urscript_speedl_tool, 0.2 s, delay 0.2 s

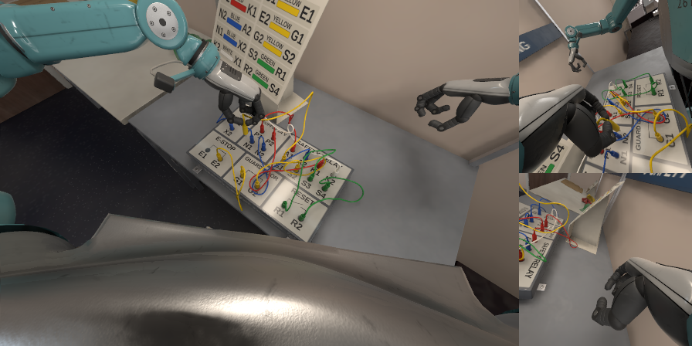R 424 342 316, -18 98 -8, -37 1 93, 9, tips 18 30 107, 18 64 108, 6 43 74. L -32 324 289, 6 99 -14, -100 6 1, 0, tips 17 -36 107, 20 -53 109, 7 -45 62. Base. Camera 1353, 0 90 44, 100 0 0

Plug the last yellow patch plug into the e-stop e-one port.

speedl(in_tool([0.000, 0.000, 0.000, 0.00, 0.00, 0.00]), a=5) # right
rq_move(231) # right
set_thumb([0.000, 0.000, 0.000]) # right
set_index([0.000, 0.000, 0.000]) # right
set_middle([0.000, 0.000, 0.000]) # right
speedl(in_tool([-0.012, 0.138, 0.058, -0.06, -0.16, 0.62]), a=5) # left
rq_move(255) # left
set_thumb([0.000, 0.000, 0.000]) # left
set_index([0.000, 0.000, 0.000]) # left
set_middle([0.000, 0.000, 0.000]) # left
set_base([0.000, 0.000, 0.00])
